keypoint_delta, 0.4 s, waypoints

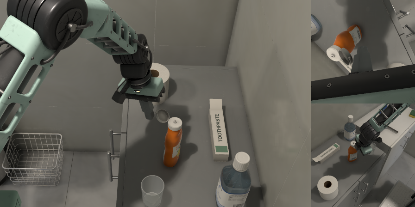R 13 873 765, 24 97 -10, -90 26 36, 0. Camera 1048, 3 73 68, 100 -3 0

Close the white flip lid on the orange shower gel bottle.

R522484490488504507479503511
